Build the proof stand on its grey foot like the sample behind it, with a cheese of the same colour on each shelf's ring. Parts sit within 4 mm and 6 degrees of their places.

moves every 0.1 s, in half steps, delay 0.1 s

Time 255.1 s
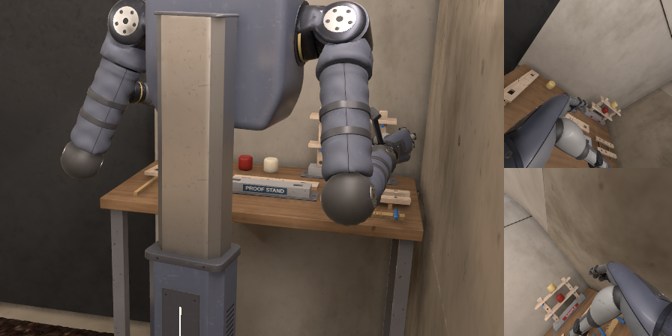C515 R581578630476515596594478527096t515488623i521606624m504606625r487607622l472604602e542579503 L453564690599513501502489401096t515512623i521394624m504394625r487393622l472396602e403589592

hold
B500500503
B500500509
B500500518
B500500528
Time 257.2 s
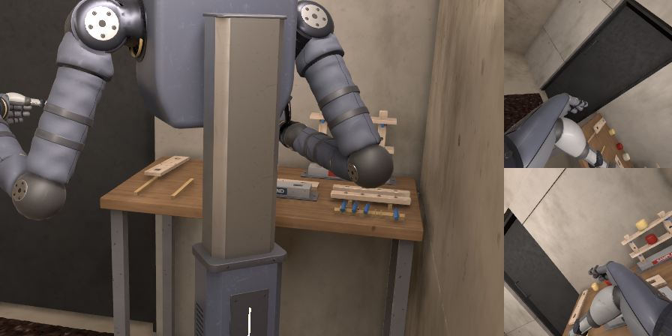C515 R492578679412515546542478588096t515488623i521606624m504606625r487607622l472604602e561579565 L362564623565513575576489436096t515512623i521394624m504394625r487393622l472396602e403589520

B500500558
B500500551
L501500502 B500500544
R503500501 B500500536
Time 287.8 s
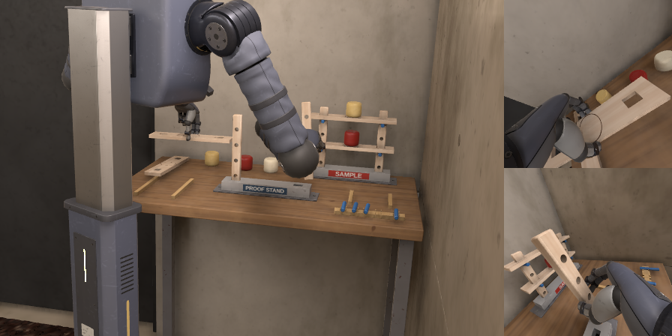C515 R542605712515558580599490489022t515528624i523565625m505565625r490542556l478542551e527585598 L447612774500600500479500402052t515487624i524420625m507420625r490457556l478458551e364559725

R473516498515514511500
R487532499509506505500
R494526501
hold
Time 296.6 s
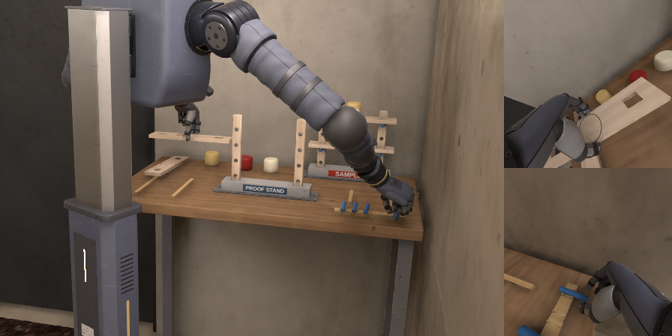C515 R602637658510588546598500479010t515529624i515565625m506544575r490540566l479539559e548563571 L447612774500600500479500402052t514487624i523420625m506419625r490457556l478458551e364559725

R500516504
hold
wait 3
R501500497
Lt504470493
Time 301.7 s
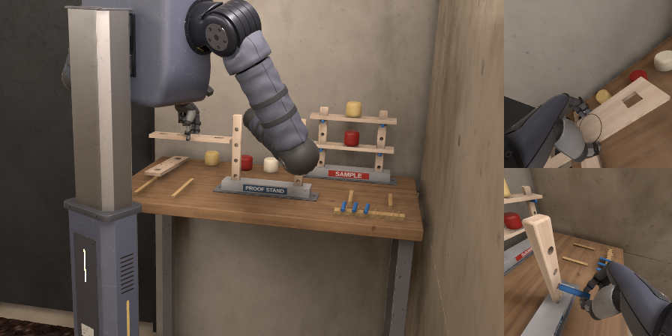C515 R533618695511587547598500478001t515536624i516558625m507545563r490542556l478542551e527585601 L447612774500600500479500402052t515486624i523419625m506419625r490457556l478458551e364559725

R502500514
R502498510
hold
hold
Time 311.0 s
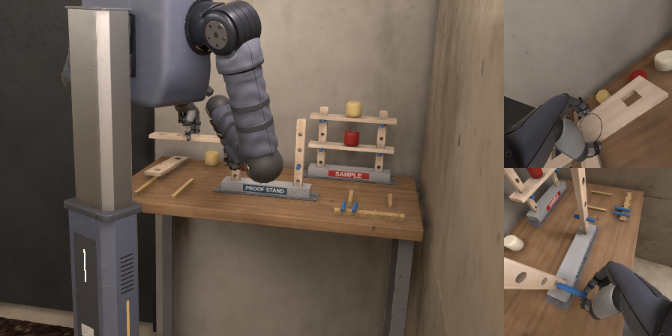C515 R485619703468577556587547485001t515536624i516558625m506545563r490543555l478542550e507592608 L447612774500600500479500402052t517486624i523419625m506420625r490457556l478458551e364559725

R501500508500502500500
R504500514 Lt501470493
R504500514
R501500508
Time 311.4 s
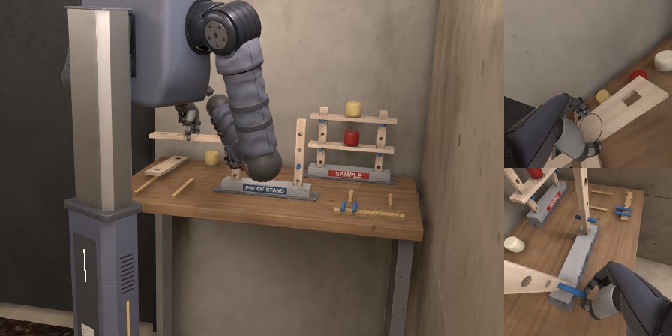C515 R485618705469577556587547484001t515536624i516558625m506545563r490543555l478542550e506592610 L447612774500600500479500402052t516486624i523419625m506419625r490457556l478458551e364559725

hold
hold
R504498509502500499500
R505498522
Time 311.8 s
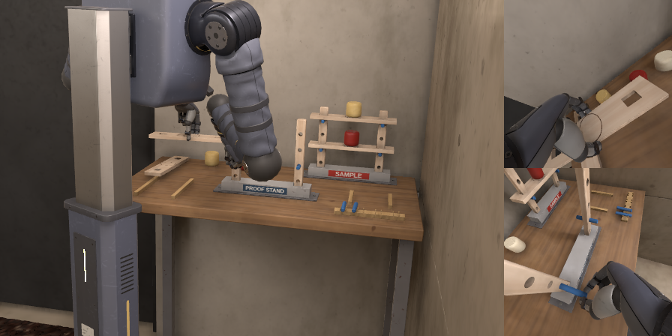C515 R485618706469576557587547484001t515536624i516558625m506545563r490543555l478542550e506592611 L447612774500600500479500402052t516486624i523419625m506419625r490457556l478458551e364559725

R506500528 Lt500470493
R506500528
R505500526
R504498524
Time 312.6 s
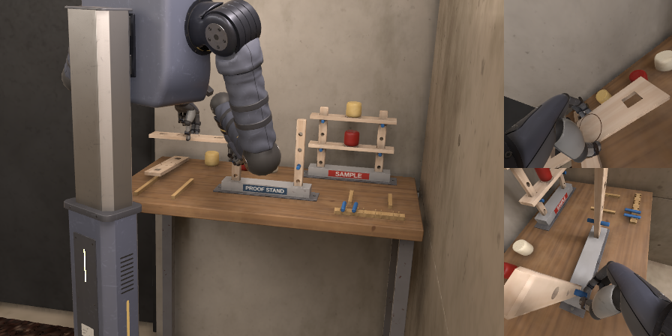C515 R487618715469576557587547485001t515536624i516558625m506545563r490543555l478542550e506590618 L447612774500600500479500402052t515486624i523419625m506419625r490457556l478458551e364559725

Rt502505499i501495499 L506484493500508500500
R500502500501500502500t500502500i500498500 L512468488500516500500
Rt500499500i500501500 L519450483500526500500
Rt500498500i500502500 L525438478500534500500
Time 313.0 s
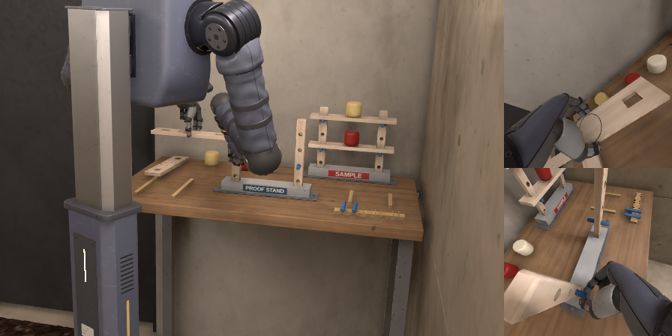C515 R487618715468576557587548485002t516535624i516559626m506545562r490543555l478542550e506590618 L450606771500600499467499405052t515486624i523419625m506419625r490457556l478458551e363556726

Rt500497499i500503499 L529430477500538500500
R500498496t500497500i500503500 L528430475500538500500
R498496479t500497500m500500502r500499501l500499501 L527434476500538500500e499468518
R499494461499500498500t499497500i499502500r500499502l501497503 L528438475500538500500e501470517
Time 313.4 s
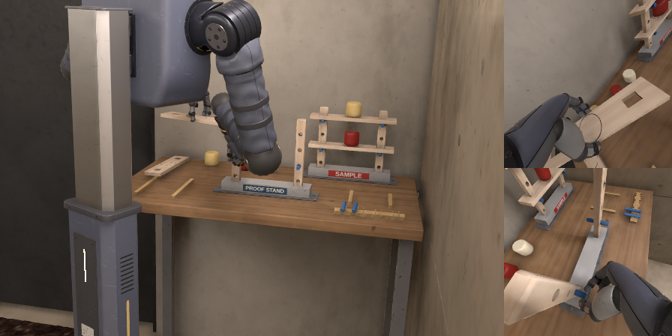C515 R487618714468576557587548485006t516532624i516562625m506545562r490543555l478542550e506590618 L455592767499600500445500417052t515486624i523419625m506419625r490457556l478458551e363552729

R518490446i499502500m500499507r500498506l500499504 L528442475499536498500
R545490437t500498500m500499504r500499504l501498504 L528448475499536498500
R569492442m500499507r500498507l501499505 L528452475500538500500
R585494450m500500505r500499505l501499504e559486440 L531456476500538500500
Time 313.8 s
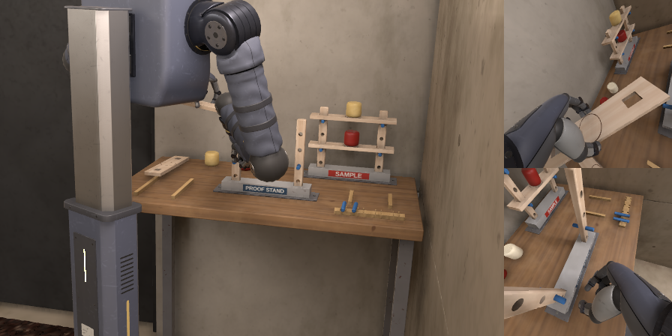C515 R496616700469576557587547485010t515529624i515565625m507544568r490541561l479539556e513591604 L462579760500600500421500439052t515486624i523419625m506419625r490457556l478458551e364546733

R590494455m500500505r500499505l500500503e564480440 L529464477498538501500
R590492455r500500502e557476441 L527468477498538501500
R587494454m500500502l500500501e552472439 L527472477500538500500
R587494454 L527476476500536500500
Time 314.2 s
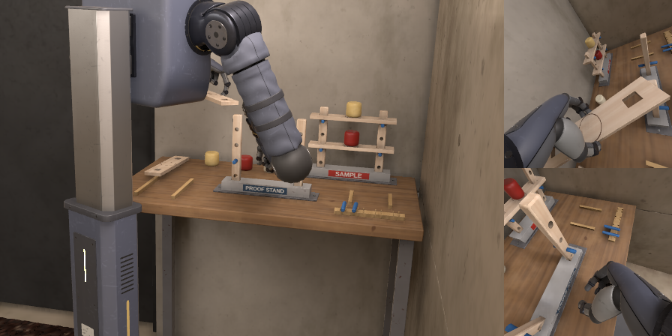C515 R513615692469576557587547485010t515529624i515565625m507544573r490540566l478539559e523587594 L468573756499600500408499461052t515486624i523419625m506419625r490457556l478458551e368544735

R589494453 L527482476500536500500
R590494455 L527486476499538498500
R588494456e545456442 L527492477499538498500
R588494456e544450444 L527496477500538500500
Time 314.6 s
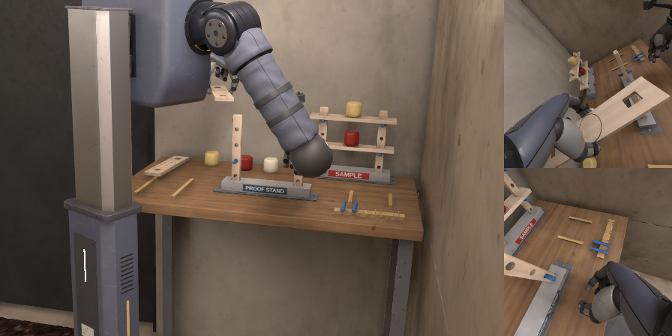C515 R535613680469576557587547485010t515529624i515565625m507543574r490540566l478539559e535577577 L474569750500600500400500492052t515486624i523419625m506419625r490457556l478458551e375544738

R586494457 L527500477500536500500
R580494459 L527504477500536500500
R562494467 L527506476500538500500
R543496477 L527508477500538500500
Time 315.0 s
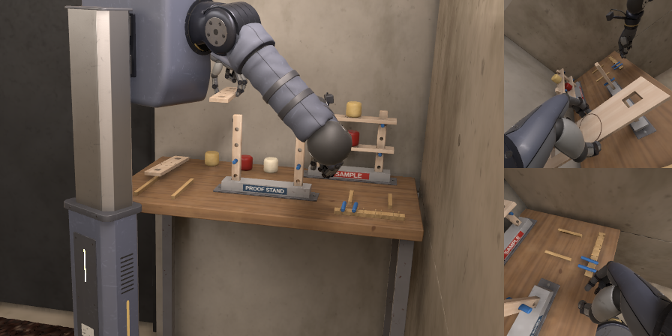C515 R551612671469576557587547485010t515529624i515565625m507543574r490540566l478539559e541568567 L480570745500600500402500521052t515486624i523419625m506419625r490457556l478458551e383545739

R521498489 L525508478500538500500
L525506478500536500500
L525506478500536500500
L527506477500538500500
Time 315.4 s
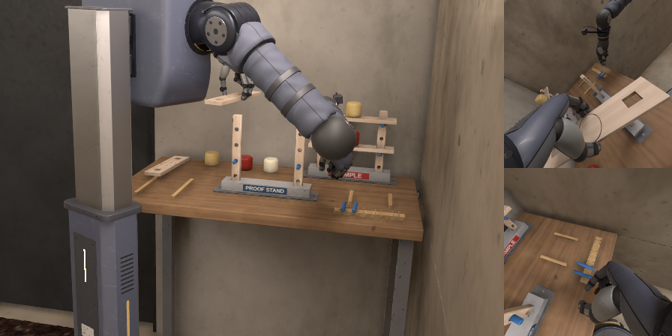C515 R554612670469576557587547485010t515529624i515565625m507543574r490540566l478539559e542566566 L486571740500600500412500547052t515486624i523419625m506419625r490457556l478458551e393547740

R500500500 L527504477500538500500
L527504476500536500500
L527504476500536500500
L527502477500538500500
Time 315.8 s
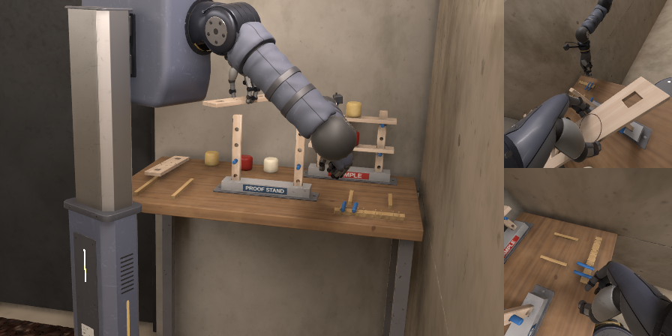C515 R554612670469576557587547485010t515529624i515565625m507543574r490540566l478539559e542566566 L492573735500600500429500570052t515486624i523419625m506419625r490457556l478458551e404547739

L525502478500538500500
L525502478500538500500
L527502477500538500500
L527498477500536500500
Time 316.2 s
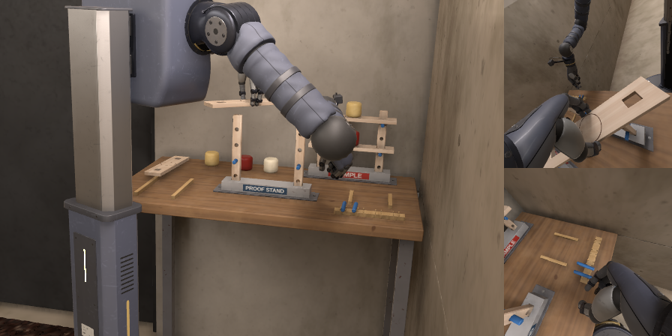C515 R554612670469576557587547484010t515529624i515565625m507543574r490540566l478539559e542566566 L497573731500600500450500586052t515486624i523419625m506419625r490457556l478458551e413546738

L527498477500536500500
L527498477500538500500
L525496476500538500500
L525496476500538500500e555474487
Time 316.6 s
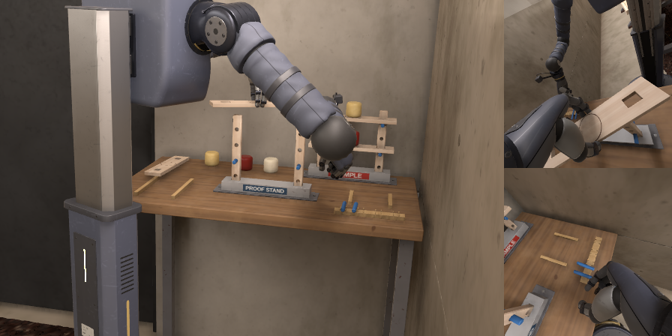C515 R554612670469576557587547484010t515529624i515565625m507543574r490540566l478539559e542566566 L504573725500600500480500598052t515486624i523419625m506419625r490457556l478458551e428542735

L527496477500538500500e554462488
L527496477500536500500e552454489
L525500478500536500500e552458484
L524506479500534500500e550466479
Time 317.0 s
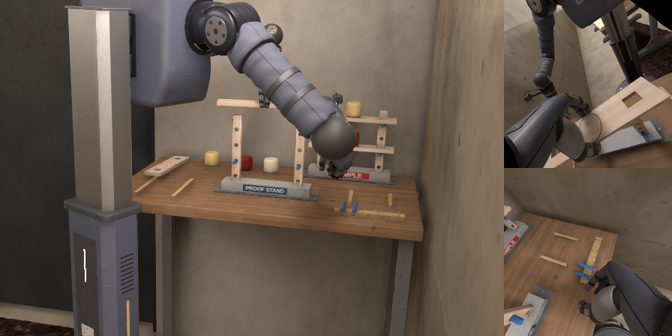C515 R554612670469576557587547484010t515529624i515565625m507543574r490540566l478539559e542566566 L510573720500600500508500600052t515486624i523419625m506419625r490457556l478458551e440533732

L516522487500524500500e534480483
L508534494502512499500e519498489
L502526499
hold
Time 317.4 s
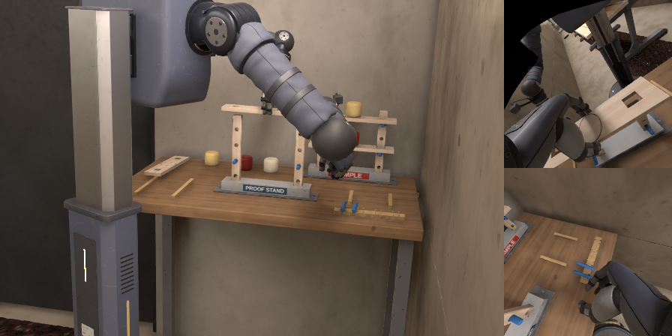C515 R554612670469576557587547485010t515529624i515565625m507543574r490540566l478539559e542566566 L512578718500600501520499598052t515486624i523419625m506419625r490457556l478458551e445531729

hold
hold
hold
hold
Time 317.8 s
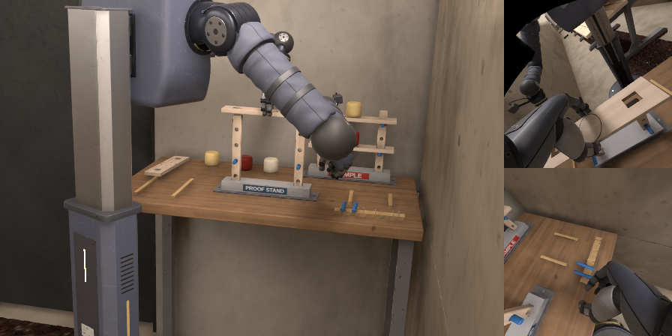C515 R554612670469576557587547485010t515529624i515565625m507543574r490540566l478539559e542566566 L512578718500600501520499598052t515486624i523419625m506419625r490457556l478458551e445532729

L500504500497500499500
L500508500496498500500
L500510500497498499500
L500512500
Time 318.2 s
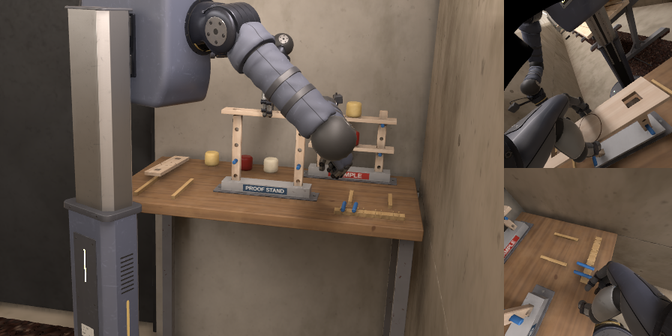C515 R554612670469576557587547485010t515529624i515565625m507543574r490540566l478539559e542566566 L512580718500600499519501598052t515486624i523419625m506419625r490457556l478458551e445533729

L500514500
L500514500
L500508500
hold
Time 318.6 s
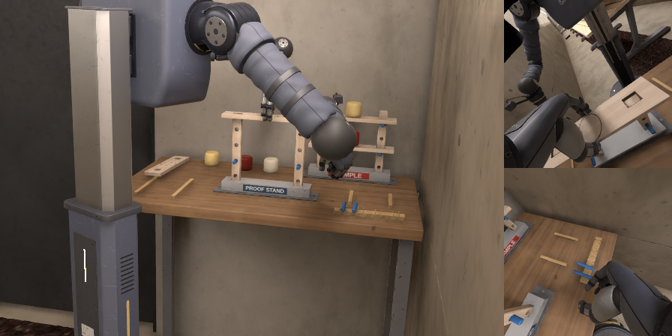C515 R554612670469576557587547485010t515529624i515565625m507543574r490540566l478539559e542566566 L513582718501600499519501598052t515486624i523419625m506419625r490457556l478458551e445534728

L500500500
hold
L498502501
L497522499
L499544498
L500560500
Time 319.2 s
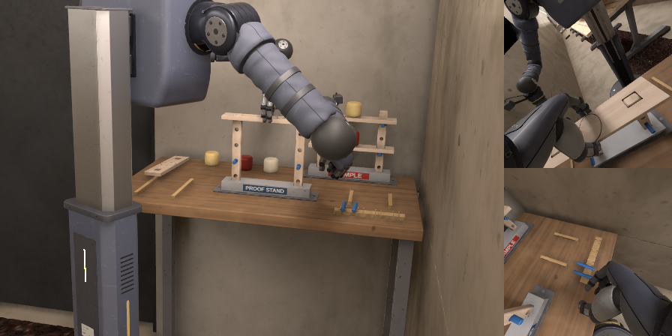C515 R554612670469576557587547485010t515529624i515565625m507543574r490540566l478539559e542566566 L512586718501600499519501598052t515486624i523419625m506419625r490457556l478458551e445536727

L501568502
L500574500
L498574501500502500500
L498572501
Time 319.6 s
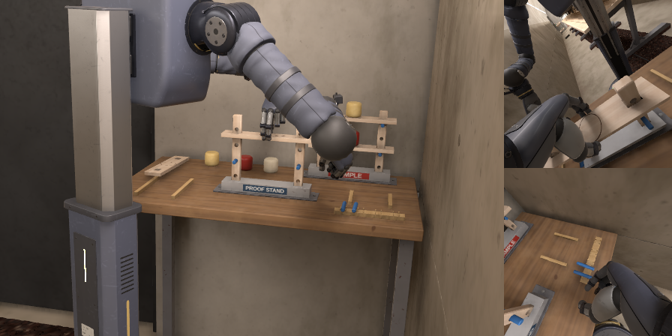C515 R554612670469576557587547484010t515529624i515565625m507543574r490540566l478539559e542566566 L513601718500600498519501598052t515486624i523419625m506419625r490457556l478458551e447543722

L497566499e517512480
L499548498e513502486
L500528500e509502490
L500512500
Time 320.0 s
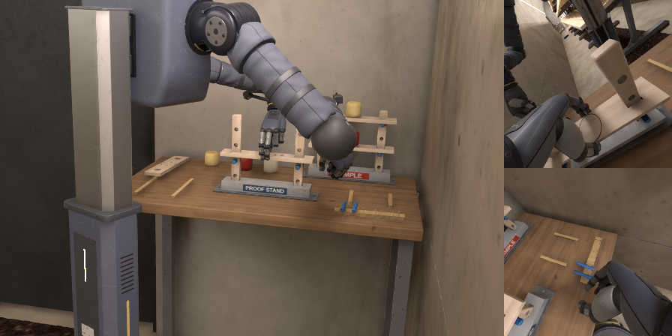C515 R554612670469576557587547485010t515529624i515565625m507543574r490540566l478539559e542566566 L512614718500600499520501598052t515486624i523419625m506419625r490457556l478458551e450545718

hold
hold
hold
L500502500t501484498i500507500m500508499
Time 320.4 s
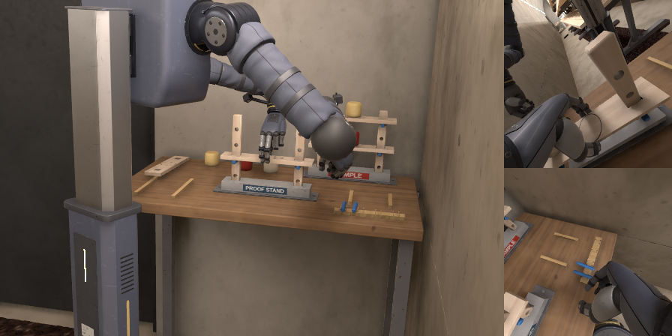C515 R554612670469576557587547485010t515529624i515565625m507543574r490540566l478539559e542566566 L512615718500600499520501598052t515486624i523419625m506419625r490457556l478458551e451545718

Lt499500500i500501500m500501500
L500502500t500502500i500498500m500499500
Lt500503500i500497500m500497500
Lt500503500i500496500m500496500
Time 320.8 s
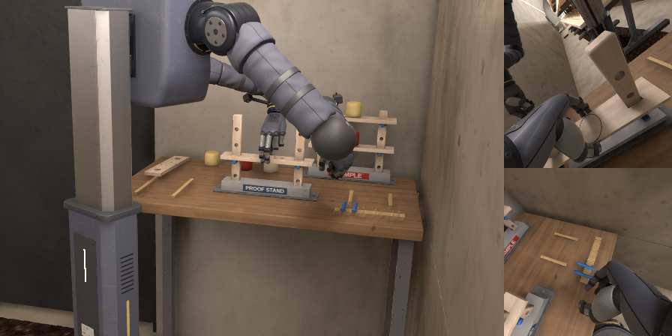C515 R554612670469576557587547485010t515529624i515565625m507543574r490540566l478539559e542566566 L512615718500600499520501598056t514489624i524418625m506418625r490457556l478458551e451545718

L500496500t500508500i500493500m500492500r500501502l500501501
L498476501t500512500i500488500m500487500r500503503l500500503
L497456503502498499500i500492500m500492500r500502506l500501503
L494452516503488497500t500505500m500496500r500501504l501502506
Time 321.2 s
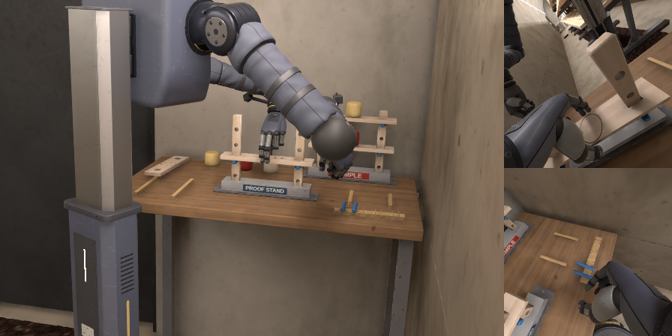C515 R554612670469576557587547485010t515529624i515565625m507543574r490540566l478539559e542566566 L512612718500600499520501598076t515498624i524408626m507407626r490459558l478459553e448544721

L489460531505476491500r500500503
L486482543507470491500r500500502l500500503
L484502548507466491500r500500502l500500502
L484512548508464488500r500500502e438506533
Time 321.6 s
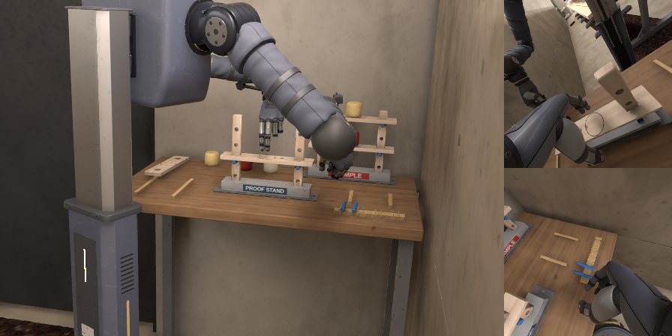C515 R554612670469576557587547485010t515529624i515565625m507543574r490540566l478539559e542566566 L511605724505600503505496600080t514501624i524406626m507406625r490460562l478460558e439543729

L485512546508464488500r500500502l501501502e436504529
L485512546508464488500r500500502
L486514548509466490500r500500502
L486514548509466490500
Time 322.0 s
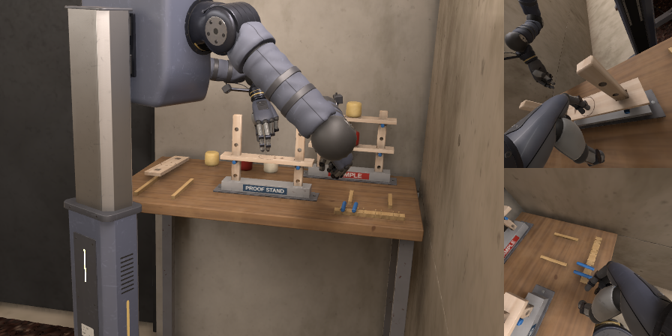C515 R554612670469576557587547485010t515529624i515565625m507543574r490540566l478539559e542566566 L507608736512598513473491596080t514501624i524406626m507406625r490460565l479461560e423545736

L486512548508464488500
L485512546508464488500
L486512548511466489500
L486514548511466489500
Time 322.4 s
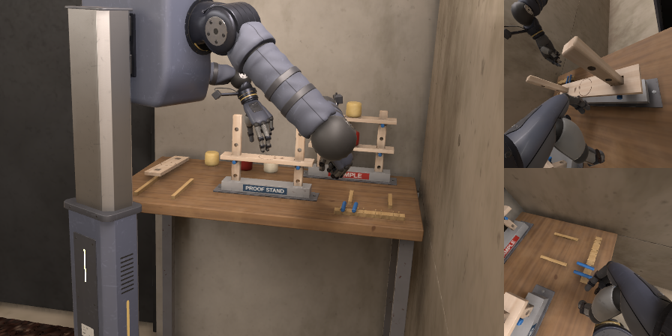C515 R554612670469576557587547485010t515529624i515565625m507543574r490540566l478539559e542566566 L504611747515596523448488584080t514501624i524406626m507406625r490460566l479461560e412547738

L486512548508464488500
L485512546508464488500e461500506
L487514545509466490500
L487512547509466490500
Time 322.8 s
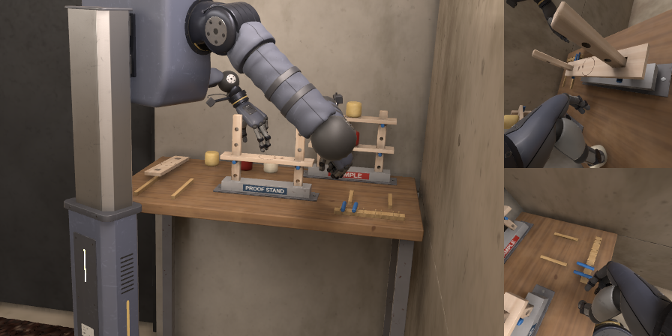C515 R554612670469576557587547485010t515529624i515565625m507543574r490540566l478539559e542566566 L501614758516593533426489566080t514501624i524406626m507406625r490460566l479461560e404548739

L487514547509466490500
L487514547510464487500
L486514548510464487500
L486512548509466490500
